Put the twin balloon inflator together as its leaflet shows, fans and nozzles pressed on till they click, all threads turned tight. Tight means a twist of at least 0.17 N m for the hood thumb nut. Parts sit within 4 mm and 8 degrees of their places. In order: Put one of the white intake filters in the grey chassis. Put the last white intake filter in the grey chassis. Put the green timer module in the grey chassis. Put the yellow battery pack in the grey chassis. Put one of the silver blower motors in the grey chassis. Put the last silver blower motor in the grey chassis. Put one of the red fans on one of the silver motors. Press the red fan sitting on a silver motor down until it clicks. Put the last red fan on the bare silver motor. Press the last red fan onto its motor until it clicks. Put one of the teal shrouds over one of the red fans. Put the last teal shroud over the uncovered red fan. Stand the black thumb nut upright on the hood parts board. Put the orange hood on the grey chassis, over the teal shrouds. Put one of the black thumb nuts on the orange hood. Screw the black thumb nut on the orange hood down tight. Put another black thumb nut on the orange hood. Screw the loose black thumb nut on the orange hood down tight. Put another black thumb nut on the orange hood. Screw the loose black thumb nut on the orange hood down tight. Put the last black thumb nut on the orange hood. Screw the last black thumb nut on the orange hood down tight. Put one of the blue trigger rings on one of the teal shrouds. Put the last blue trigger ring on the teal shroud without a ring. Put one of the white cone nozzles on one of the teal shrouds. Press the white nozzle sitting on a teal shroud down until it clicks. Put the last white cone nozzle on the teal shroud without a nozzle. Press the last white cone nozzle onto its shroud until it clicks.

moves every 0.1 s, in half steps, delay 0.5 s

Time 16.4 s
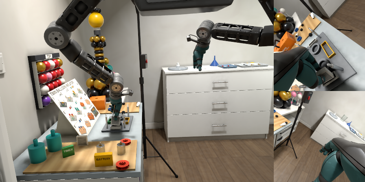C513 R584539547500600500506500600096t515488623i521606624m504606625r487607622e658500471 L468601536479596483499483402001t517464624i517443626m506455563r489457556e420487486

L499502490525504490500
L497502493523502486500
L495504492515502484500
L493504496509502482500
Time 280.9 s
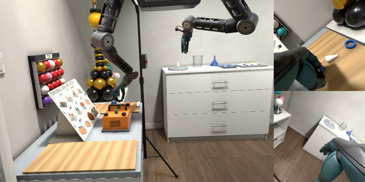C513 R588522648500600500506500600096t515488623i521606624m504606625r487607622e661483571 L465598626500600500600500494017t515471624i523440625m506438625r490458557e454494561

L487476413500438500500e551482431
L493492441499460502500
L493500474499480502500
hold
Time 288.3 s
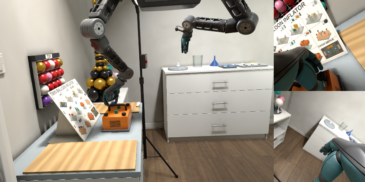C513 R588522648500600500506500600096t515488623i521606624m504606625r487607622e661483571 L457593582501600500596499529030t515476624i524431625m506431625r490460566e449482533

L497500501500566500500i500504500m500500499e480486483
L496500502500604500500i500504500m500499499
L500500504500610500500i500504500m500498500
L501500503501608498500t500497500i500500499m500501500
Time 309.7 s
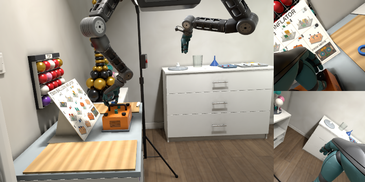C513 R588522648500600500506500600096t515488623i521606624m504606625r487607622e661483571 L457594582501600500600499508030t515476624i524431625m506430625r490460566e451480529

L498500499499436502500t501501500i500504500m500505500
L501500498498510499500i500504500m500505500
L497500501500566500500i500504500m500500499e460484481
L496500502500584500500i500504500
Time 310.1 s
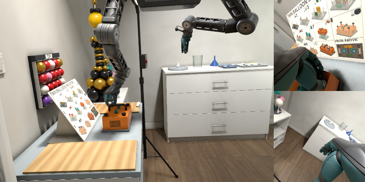C513 R588522648500600500506500600096t515488623i521606624m504606625r487607622e661483571 L457594582501600500563499578024t514473624i524434625m506434625r490460566e469489532

L499500502500584500500i500505500
L502500501501584498500t500497500i499500500m500501500e445472479
L503500499501566498500t500493499i499502499m500503500r500500499
L500500500501532498500t500489498i498504498m500505499r500500497
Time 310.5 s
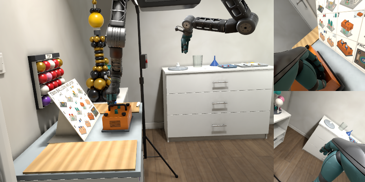C513 R588522648500600500506500600096t515488623i521606624m504606625r487607622e661483571 L458594581501600500526500597020t515474625i524438625m506438626r490460566e476492535

L502500501t500489497i499505498
L500500500500500500500r500500497
Lm499505498r500500497
L500500500500516500500t500486496i499507498m499507497
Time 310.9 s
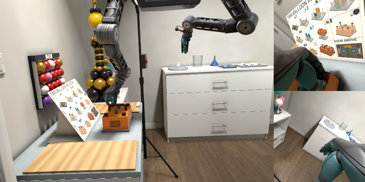C513 R588522648500600500506500600096t515488623i521606624m504606625r487607622e661483571 L457594582500600500577500564020t516474625i525440626m506437625r490460566e464487531

L500500500500546500500t500482495i498509497m499509496r500500497
L500500500500568500500t500481494i498510497m500509496e448474496
L500500500501574498500t500480494i498510497m500510496r500499497
L500500500501574498500t500478493i498512496m500511496
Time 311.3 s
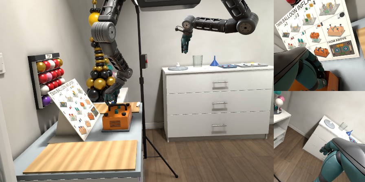C513 R588522648500600500506500600096t515488623i521606624m504606625r487607622e661483571 L457594582500600500586500552017t516472624i524440625m507439625r490460563e462485530

L500500500500574500500t499482494i499510496m500509496r500499498e441468507
L500500500500574500500t500479493i499511496m500510496r500499498
L500500500499574497500t500476492i498512496m500511495
L500500500499576497500t500473490i497512495m499513494r500499499
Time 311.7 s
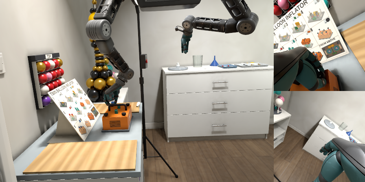C513 R588522648500600500506500600096t515488623i521606624m504606625r487607622e661483571 L457594582500600500598500518016t516471624i523441625m506439625r490460559e456482529

L500500500501576498500e445470527
L500500500500574500500r500499500
L500498500500574500500t501474490
L500498500501574498500
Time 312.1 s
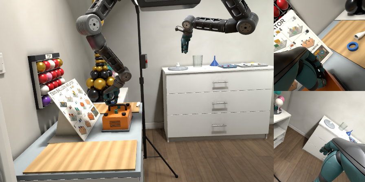C513 R588522648500600500506500600096t515488623i521606624m504606625r487607622e661483571 L457594582500600500593500464015t516471624i525442625m506439625r490458556e444476530

L500500500501574498500
L499500502499574497500
L499498502498574499500e462478549
L499498502500574500500t500478493i498512496m501511495
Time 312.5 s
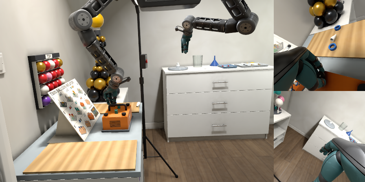C513 R588522648500600500506500600096t515488623i521606624m504606625r487607622e661483571 L458594583500600500560500420014t515470624i524441625m505440625r490457556e432470535

L501498503501574498500t500476491i498513495m501512494
L502498501499574497500t500475491
L502500501499574497500t500477492i497511496
L502500501501574498500t501479493i497510497m499511495
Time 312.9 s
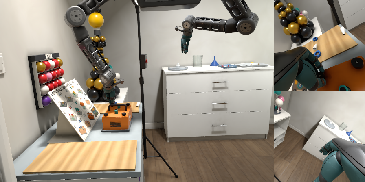C513 R588522648500600500506500600096t515488623i521606624m504606625r487607622e661483571 L458594583500600500509499400014t516470624i524441625m505440625r490457556e424465542

L502498501500574500500t501481494i498509497m499510496
L500498500500558500500t502478492i498510496m500511495
L499500502500530500500t502475491i497512495m500513494
Lt502474490
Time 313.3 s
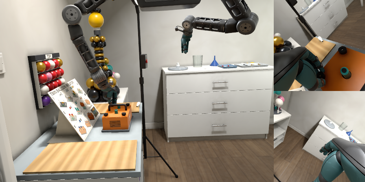C513 R587522648500600500506500600096t515488623i521606624m504606625r487607622e661482571 L458594583500600500455500411015t514470624i525442625m506439625r490457556e418461553

hold
L499498502t501477492i498512496m500512495
Lt501488497i499506498m500506497
Lt500501500i500501500m500501500
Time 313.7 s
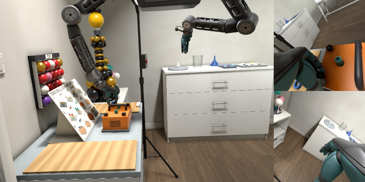C513 R588522648500600500506500600096t515488623i521606624m504606625r487607622e661483571 L458594582500600500420500440015t515470624i525441625m506439625r490457556e415459565

Lt500502500i499498500m500498500
Lt500504500i499496500m500496500
Lt500506500i500490500m500493500r500501502
Lt500505500i500490499m500493500r500502506
Lt500501500m500496500r500503507
Li500498500r500502506
L503500499500478500500i500501500r500500504
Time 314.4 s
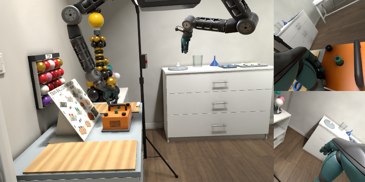C513 R588522648500600500506500600096t515488623i521606624m504606625r487607622e661482571 L459594582500600500419500441018t515473624i524440626m506438625r490457556e414459566

L503500502500440500500r500500503
L501500498500412500500i500501500
L497500498500396500500
L496500500502388501500
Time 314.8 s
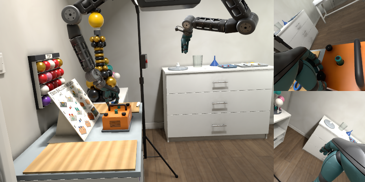C513 R588522648500600500506500600096t515488623i521606624m504606625r487607622e661482571 L458594583500600500419500441032t515477624i524430625m506431625r490459561e414459566

L496502500501384503500
L496502500499384502500
L498500499499382502500
L498500499500382504500
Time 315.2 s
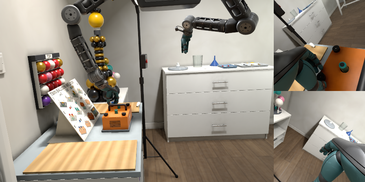C513 R588522648500600500506500600096t515488623i521606624m504606625r487607622e661482571 L459593583501600500446500416031t515476624i524430625m506431625r490460566e416460557

L499500497498382503500e578546452
L500500500499380502500
L499500502501380503500e589550476
L501500498501382503500
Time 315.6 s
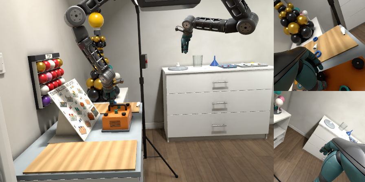C513 R588522648500600500506500600096t515488623i521606624m504606625r487607622e661482571 L458594583501600500526499403030t515476624i524431625m506431625r490460566e426465540

L500500500501382503500
L500500500499382502500t500495500i500504500m500505500e591550510
L503500499499382502500
L500500500499390502500t500495500i500505500m501505500
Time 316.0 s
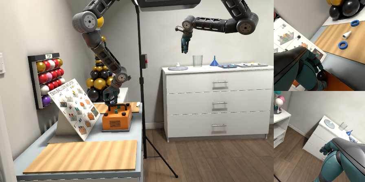C513 R587522648500600500506500600096t515488623i521606624m504606625r487607622e661483571 L457593582501600499591499458030t515476624i524431625m506431625r490460566e442474530

L501500498497430501500t501500500i500505500m501505500e545524522
Lt501501500i500505500m500505500
L497500501499498502500i500505500m500505500
Li500505500m500505500
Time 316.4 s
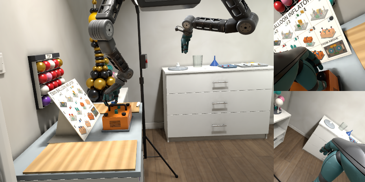C513 R588522648500600500506500600096t515488623i521606624m504606625r487607622e661483571 L457594582501600500591499542029t515475624i524431625m506432625r490460566e461484528

Li500505500m500501500
Lt501494499i499501499m500502499
Lt501487497i499503498m499504497r500499498
Lt502483496i498505498m499507497r500500497
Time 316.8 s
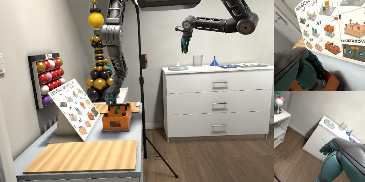C513 R587522648500600500506500600096t515488623i521606624m504606625r487607622e661483571 L457593582501600500557500582021t514474625i524438625m507438625r490460566e471489532

Li499507498r500500497
Li499508498m500508497r500500497
L498500499500516500500t503479493i498512496m500511495r500500497
L499500502500546500500t503474491i497514495m500513494r500500497
L499500502501568498500t503472490i497514494m499514493r500500497
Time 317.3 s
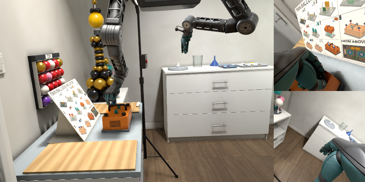C513 R588522648500600500506500600096t515488623i521606624m504606625r487607622e661483571 L457594582500600499557500582018t515473624i524440625m506440626r490460565e471490532

L499500502501574498500i498515494m499513494r500499497e444472483
L499500502501574498500
L501500503501574498500
L501500503501574498500t500472490r500499498e441470496
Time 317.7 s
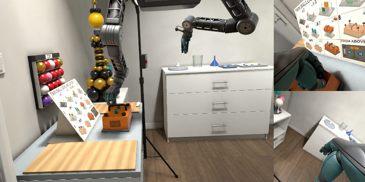C513 R588522648500600500506500600096t515488623i521606624m504606625r487607622e661483571 L457594582500600499561500579016t515472624i524440626m506441625r490460561e471489532

L500500504501576498500
L500500504500576500500t496474490r500499499
L500500504500574500500
L501500506501564498500e446474513
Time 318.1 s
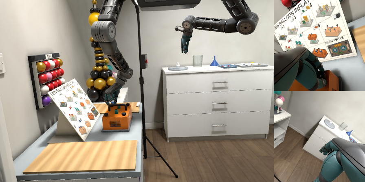C513 R588522648500600500506500600096t515488623i521606624m504606625r487607622e661482571 L457594582500600499592500539015t517472624i524440625m506443625r490459558e460484529

L502498504501544498500t493474490m500509495r500499500
L502498504501530498500
L504500505501526498500t490474490i496516494m500508496
L504500505501526498500
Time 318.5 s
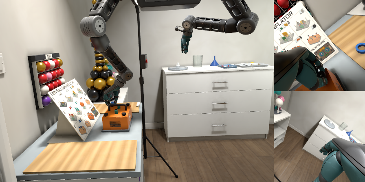C513 R587522648500600500506500600096t515488623i521606624m504606625r487607622e661482571 L457594582500600499599500484013t520470624i525440625m506443625r490458556e448478528

L504498505500524500500t488475490
L502500501500494500500
hold
Lt487475490
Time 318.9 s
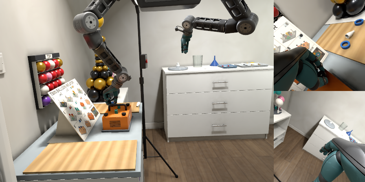C513 R587522648500600500506500600096t515488623i521606624m504606625r487607622e661483571 L457594582500600499587499450012t522470624i525440625m505445624r490457556e440473530

hold
hold
Lt493484494i498512496m500506497
Lt498496499i500503499m500501499
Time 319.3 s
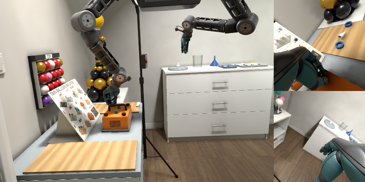C513 R587522648500600500506500600096t515488623i521606624m504606625r487607622e661483571 L457594582500600499581499441013t521470624i524439626m505445624r490457556e438472531

Lt501501500i500498500m500498500
Lt500503500i500496500m500496500
Lt499506500i499493500m500491501r500501501
Lt496509500i499491500m501486501r500502505
Lt496504500i499494499m501486500r500501505
Lt496501500i500498500m501493500r500501505
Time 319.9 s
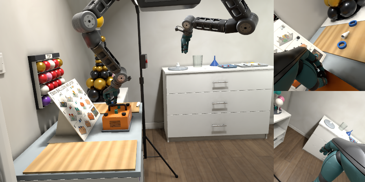C513 R587522648500600500506500600096t515488623i521606624m504606625r487607622e661483571 L457594582500600499583499445014t520471624i524439626m505444624r490457556e439472530

Lt498498500i500501500m501499500r500501505
Lm500502500r500501504
L500494500t499499500m500502500r500501503
L503480499
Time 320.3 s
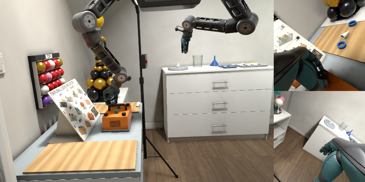C513 R588522648500600500506500600096t515488623i521606624m504606625r487607622e661483571 L457594582500600499583499444028t519476624i524431626m505435625r490458558e439472530

L509458501500502500500
L519428500500504500500e469460490
L526404500500506500500e462448490
L532394502500508500500e457444496
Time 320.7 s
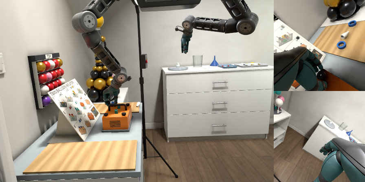C513 R588522648500600500506500600096t515488623i521606624m504606625r487607622e661483571 L457594582500600499583499444033t516477624i524430626m506429625r490459564e439472530

L535390501502508501500e442448527
L535390501502508501500e430454557
L531398500500508500500e437462569
L525424502500506500500e456474557
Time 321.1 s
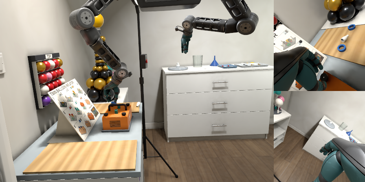C513 R588522648500600500506500600096t515488623i521606624m504606625r487607622e661483571 L459585582500600499582499443032t515477624i523430626m506430625r490460566e435467529

L516450501500504500500e474484540
L507476500e489494521
hold
hold
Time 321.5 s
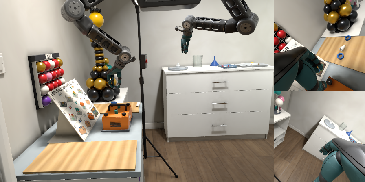C513 R588522648500600500506500600096t515488623i521606624m504606625r487607622e661483571 L466561582500600500579500438032t515477624i523430626m506430625r490460566e423456534

hold
Li500499500
Lt500505501i500493501m500506497
Lt500517502i497481502m499520483
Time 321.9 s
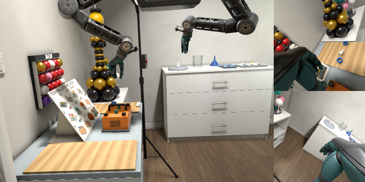C513 R587522648500600500506500600096t515488623i521606624m504606625r487607622e661483571 L470549582500600500577500436032t515477624i523430626m506430625r490460566e417452543

Lt500528500i494471499m499525466
Lt500529498i492473497m500519456
Lt500520497m501508471
Lm501500485
Lm501500495
Lm500499497
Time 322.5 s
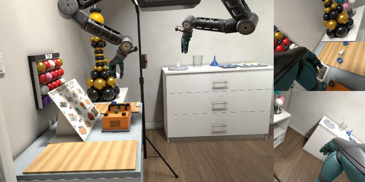C513 R588522648500600500506500600096t515488623i521606624m504606625r487607622e661483571 L470550582500600500577500436038t515483626i523421627m506438620r490460566e416452543

hold
R500506500e500508500 L500508500m500500499e500508500
R500520500e500520500 L500520500e500520500
R500534500e500534500 L500532500e500534500
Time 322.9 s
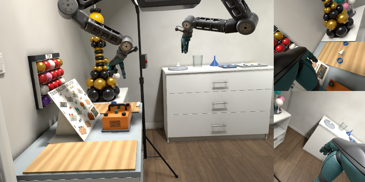C513 R588522648500600500506500600096t515488623i521606624m504606625r487607622e661483571 L470550582500600500577500436070t515511623i515395624m506457578r490460566e416452543

R500544500e500542500 L500544500e501542498
R500552500e499544497 L500554500e504550498
R500548500e499542497 L500550500e503546499
R500542500e500540500 L502542501e501542498
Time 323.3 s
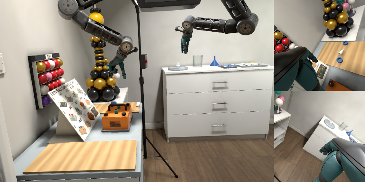C513 R588523648500600500506500600096t515488623i521606624m504606625r487607622e661483571 L470551582500600500577500436071t515512623i515395624m506456574r490460566e417453543

R500540500e500540500 L500538500e500540500
R500542500e500542500 L500540500e500540500
R500540500e500542500 L500540500e500540500
R500540500e500542500 L500540500e500542500
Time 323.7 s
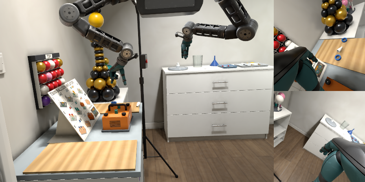C513 R588533648500600500506500600096t515488623i521606624m504606625r487607622e661491571 L470561582500600500577500436071t515512623i515395624m506457574r490460566e417462542

R500540500e500542500 L500542500e500542500
R500542500e500542500 L500542500e500542500
R500542500e500542500 L500542500e500542500
R500542500e500542500 L500540500e499542502
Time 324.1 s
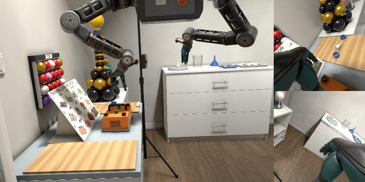C513 R587542648500600500506500600096t515488623i521606624m504606625r487607622e661500571 L470570582500600500577500436071t515512623i515395624m506457574r490460566e417470542

R500534500e501542503 L500534500e496538502
R500520500e502534504 L500520500e495528504
L500508500
hold
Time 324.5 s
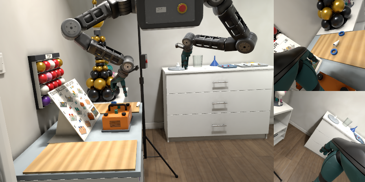C513 R587551648500600500506500600096t515488623i521606624m504606625r487607622e661509571 L470579582500600500577500436071t515512623i515395624m506457574r490460566e417479542

R500502500
hold
hold
hold
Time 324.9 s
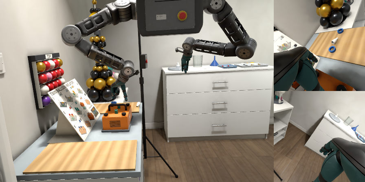C513 R588557648500600500506500600096t515488623i521606624m504606625r487607622e661518571 L470585582500600500577500436071t515512623i515395624m506457574r490460566e417487543

L497496505t500486502i500515502
L493492515500498500500t500484502i500517502e488496526
L478506538500496500500t500486501i500515501e485500542
L465524563500494500500t500491500i500510500e491508540
L458542577500492500500t500493500i500504500e498516529
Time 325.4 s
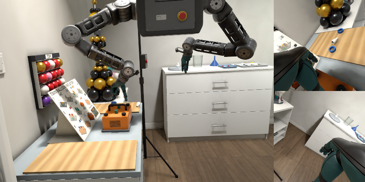C513 R588557648500600500506500600096t515488623i521606624m504606625r487607622e661518571 L470585582500600500577500436071t515512623i515395624m506457574r490460566e416487543

L453552584500492500500t500497500i500503500
L453556589500492500500t500498500e514534511
L453556589500490500500
L452556586500490500500
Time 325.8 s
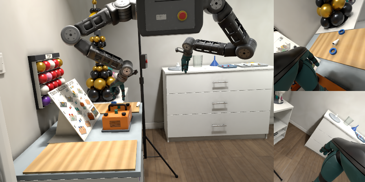C513 R587557648500600500506500600096t515488623i521606624m504606625r487607622e661518571 L467585588500600500578500437047t515496625i515412626m506457574r490460566e415487548

L455552582500492500500t500498500
L464540565500494500500t500496500i500506500
L475526543t500499500i500501500
L487514520502498501500t500493499i500509499m500500499
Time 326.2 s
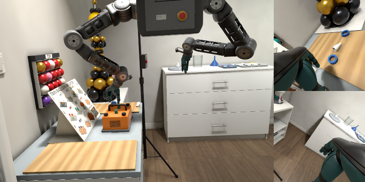C513 R587557648500600500506500600096t515488623i521606624m504606625r487607622e661518571 L457596606500600500582500442040t515491625i515416626m506457574r490460566e416492552

Lt500501500i500497500m500500501
Lm500500501
L501500498t500504500
hold
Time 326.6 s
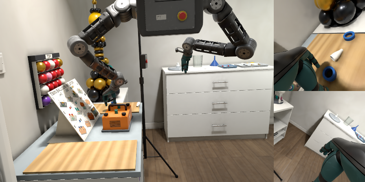C513 R588557648500600500506500600096t515488623i521606624m504606625r487607622e661518571 L449606621500600500585499447036t515489625i515419626m506457574r490460566e420501556

hold
L501500498m500500499
hold
L501502498
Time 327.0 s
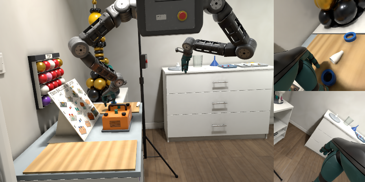C513 R588557648500600500506500600096t515488623i521606624m504606625r487607622e661518571 L448607623500600500585500447036t515489625i515418626m506457575r490460566e421502556

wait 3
L503510507498500499500
L507520512t500495500i500504500
L510524514
L509522513i500504500
